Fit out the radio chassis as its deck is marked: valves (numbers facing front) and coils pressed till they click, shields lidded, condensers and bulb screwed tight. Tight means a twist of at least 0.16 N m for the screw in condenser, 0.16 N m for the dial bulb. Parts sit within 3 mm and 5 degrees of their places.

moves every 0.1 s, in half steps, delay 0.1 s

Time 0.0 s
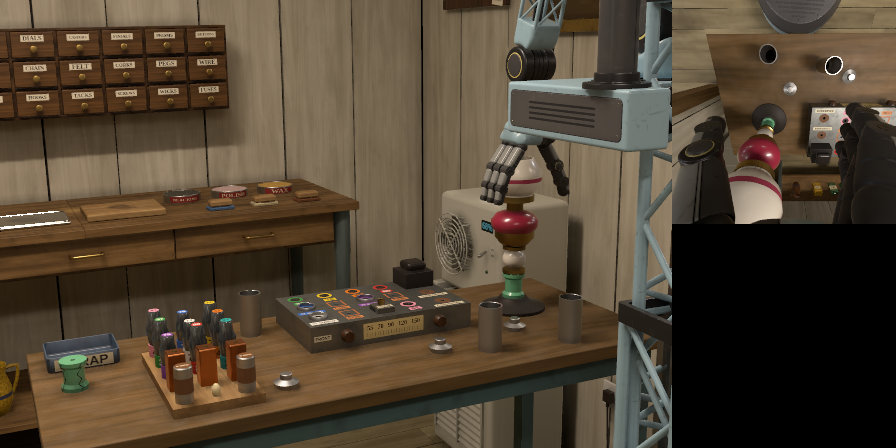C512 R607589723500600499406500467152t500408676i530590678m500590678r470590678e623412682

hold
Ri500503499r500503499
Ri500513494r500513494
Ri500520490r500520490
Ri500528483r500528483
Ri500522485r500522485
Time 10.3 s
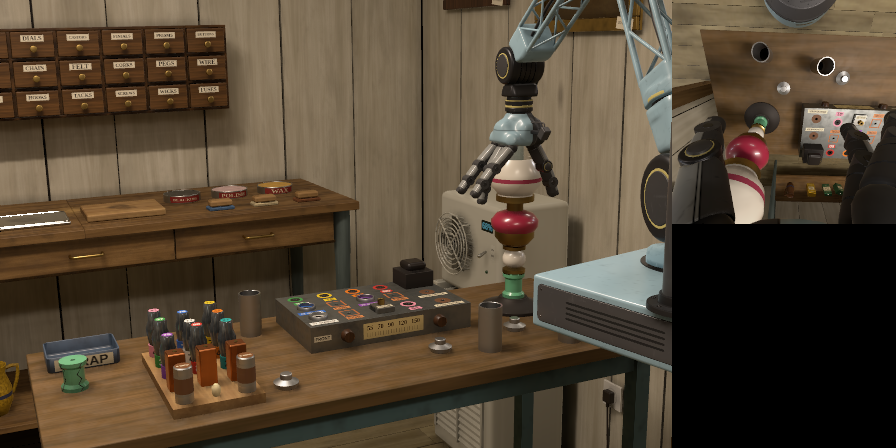C512 R601589722500600499407500463152t500407676i530625656m500590678r470624657e629456629

R555500514500510500500 B500500525
R557500514500510500500 B500500526
R559500514500510498500 B500500526
R557498514500510498500 B500500527
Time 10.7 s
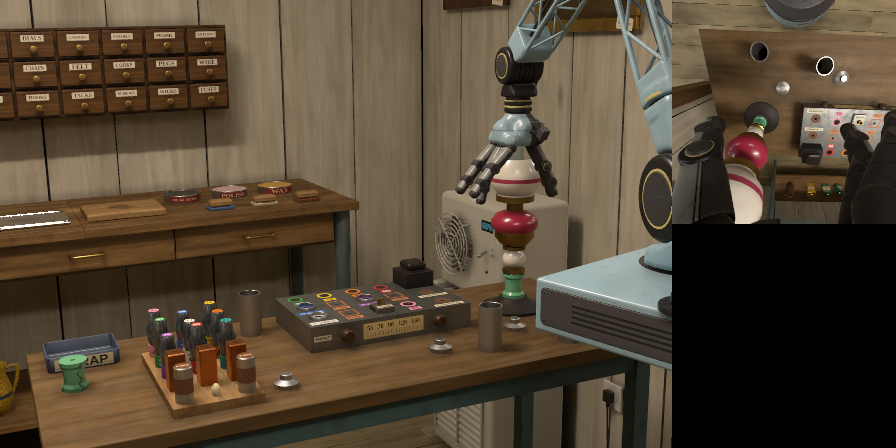C512 R600589721500600499407499463152t500407676i530625656m500590678r470624657e627456629

R557500514500510500500 B500500527
R561500516500510500500 B500500527
R563500516500510500500 B500500527
R563500516500510500500 B500500527
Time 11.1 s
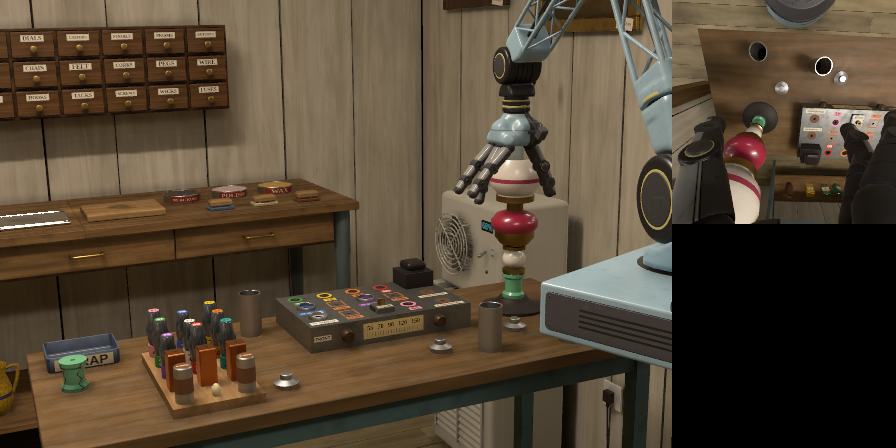C512 R599589721500600499407500462152t500407676i530625656m500590678r470624657e625456628

R561500514500510500500 B500500527
R563500514500512500500 B500500527
R563500516500512498500 B500500527
R561500516500510498500 B500500527
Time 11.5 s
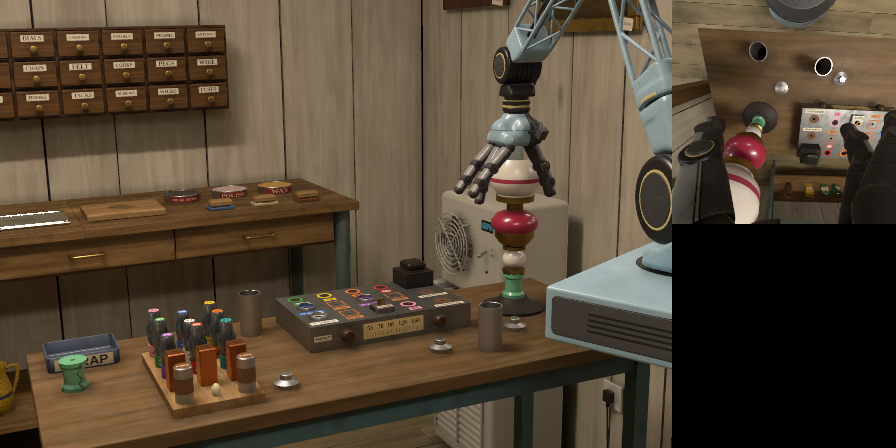C512 R599589721500600499407499463152t500407676i530625656m500590678r470624657e623456628

R561500516500510500500 B500500527
R561500514500510500500 B500500526
R563500516500510500500 B500500526
R561500516500510500500 B500500526
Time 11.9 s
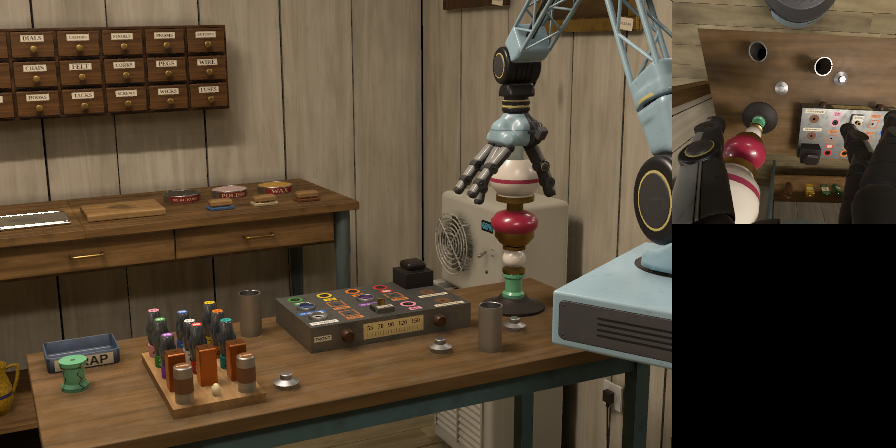C512 R599589721500600499407499462152t500407676i530625656m500590678r470624657e622456627

R559500514500512500500 B500500526
R559500514502510500500 B500500525
R559500514502510498500 B500500525
R559500514500510498500 B500500524
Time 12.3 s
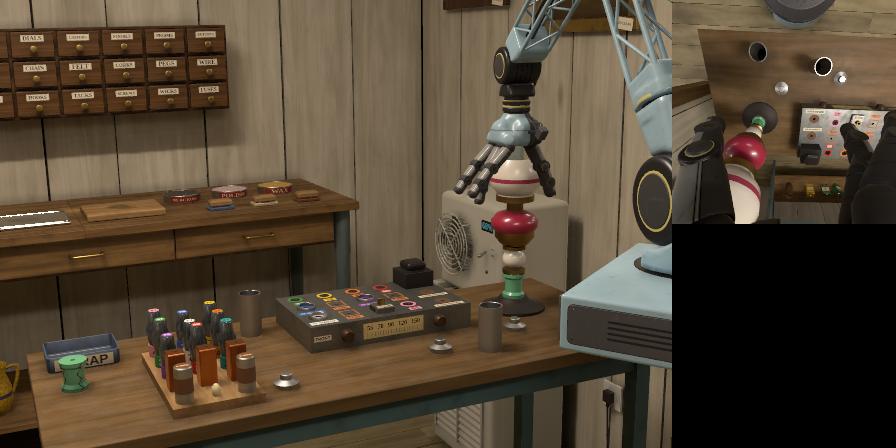C512 R599589721500600499407499462152t500407676i530625656m500590678r470624657e621457626

R557500514500510500500 B500500524
R555500514500510500500 B500500523
R555498514500510500500 B500500523
R553498515500508500500 B500500522
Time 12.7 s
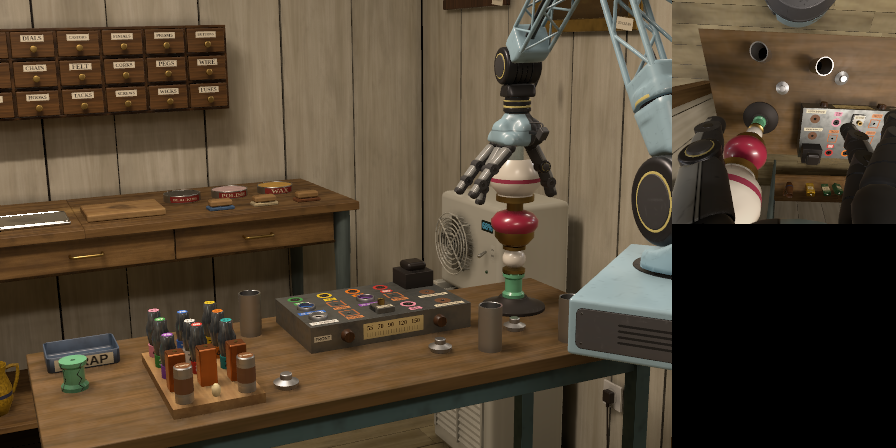C512 R600589721500600499407500463152t500407676i530625656m500590678r470624657e619457626

R553500515500508500500 B500500521
R553500513500508500500 B500500520
R549500511500510498500 B500500520
R547500511500508500500 B500500519
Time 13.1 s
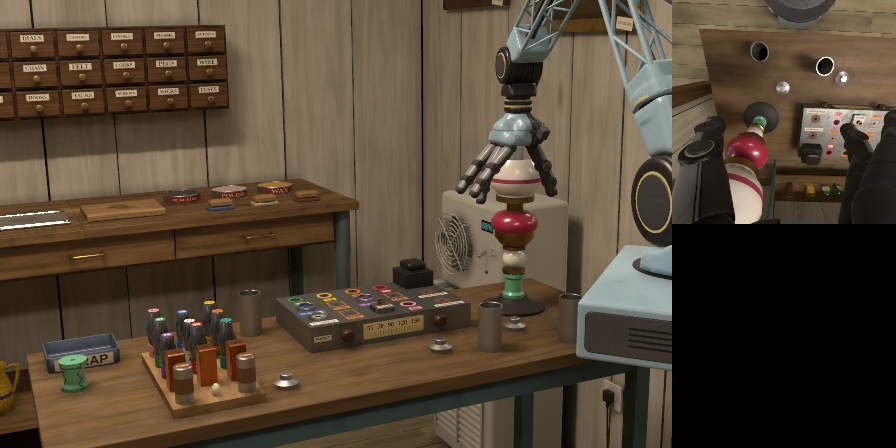C512 R600589722500600499407499463152t500407676i530625656m500590678r470624657e619457626

R543500511500508500500 B500500518
R547500511500508500500 B500500517
R543500509500508500500 B500500516
R541500509500506500500 B500500515
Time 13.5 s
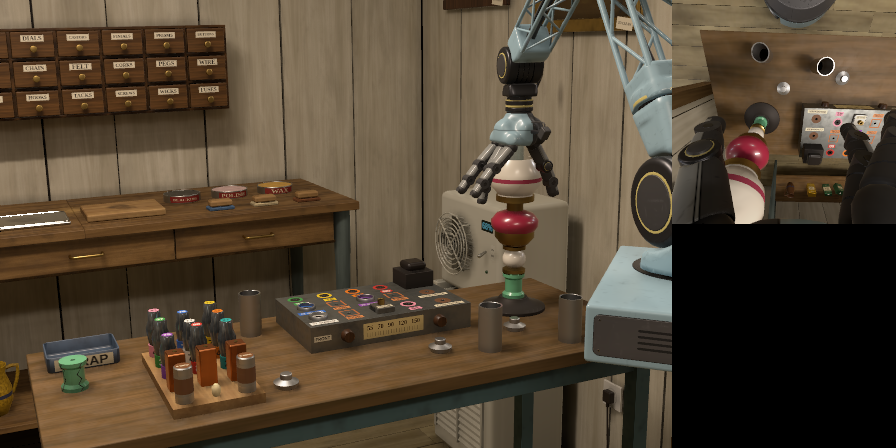C512 R601589722500600499407499463152t500407676i530625656m500590678r470624657e618458626

R539500509500506500500 B500500514
R535500510500506498500 B500500514
R533498508502506498500 B500500513
R531498508502506500500 B500500511
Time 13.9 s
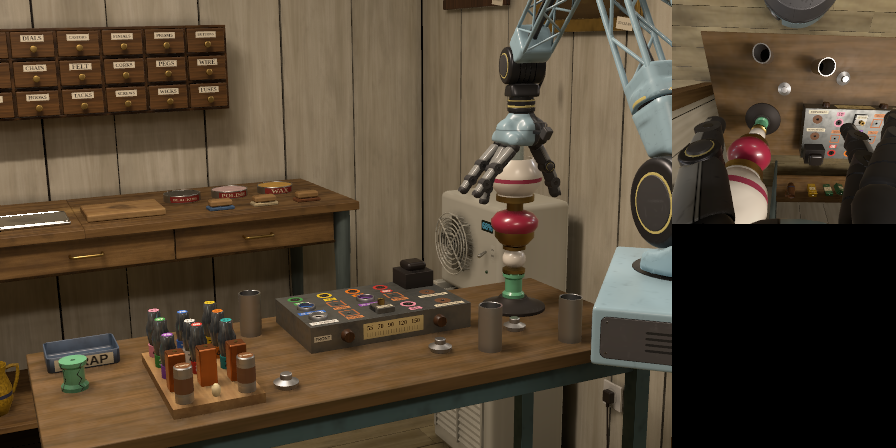C512 R602589722500600499407500464152t500407676i530625656m500590678r470624657e617458625

R531498508500506500500 B500500510
R528500506 B500500509
R522500507500504500500 B500500508
R522500505 B500500507
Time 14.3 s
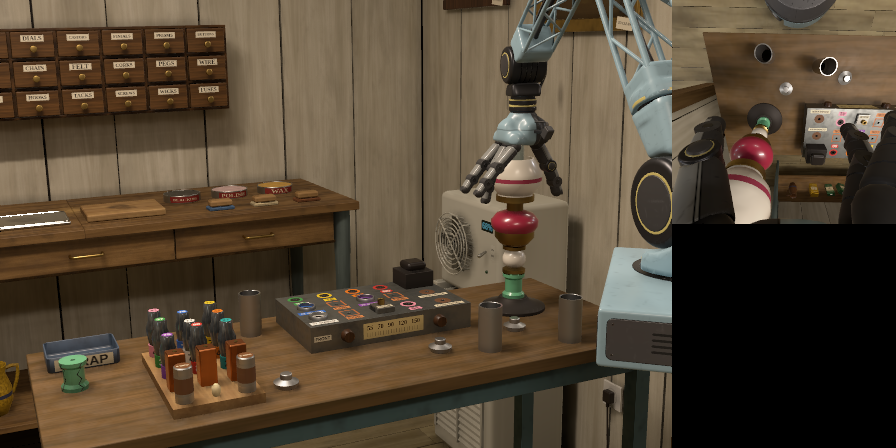C512 R603589722500600499407500464152t500407676i530625656m500590678r470624657e617458625

R520500505500504500500 B500500506
R516500505 B500500505
R512500503500502500500 B500500503
R512500501500502500500 B500500502
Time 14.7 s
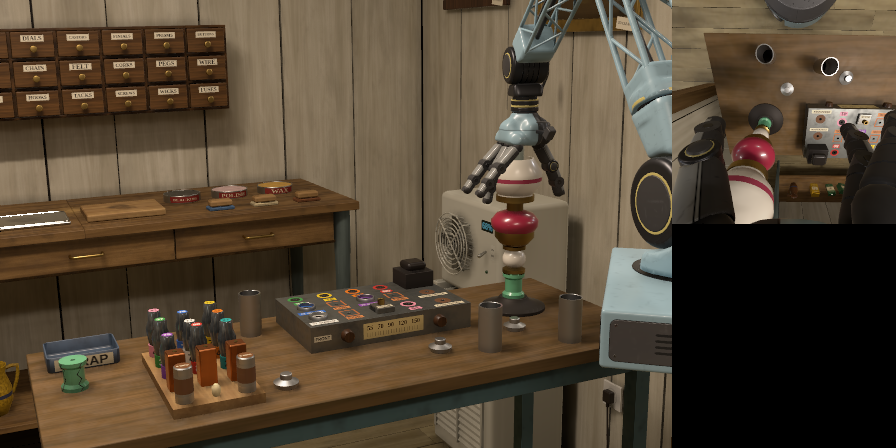C512 R604589723500600499406500465152t500407676i530625656m500590678r470624657e617458625

R512500501
R518500505500504500500
R520500503 B502500500
R522500499 B505500500
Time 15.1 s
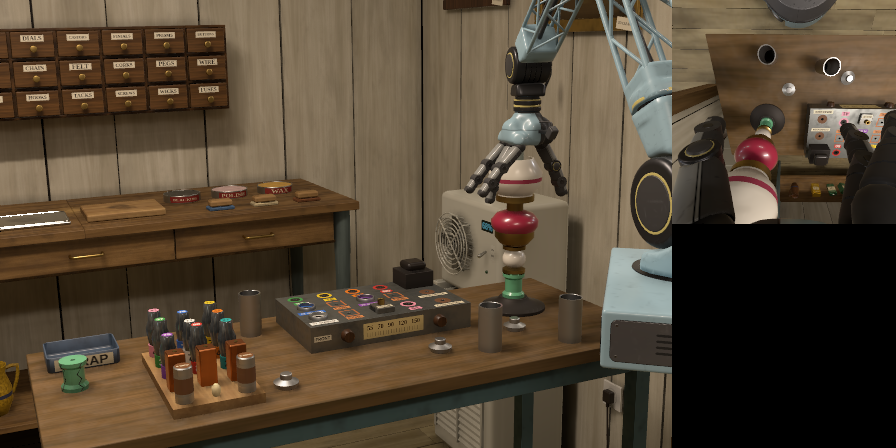C512 R607589723500600499406500467152t500407676i530625656m500590678r470624657e618458626

R516500495 B508500500
R516500493 B509500500
R520498493 B511500500
R525498490 B513500500
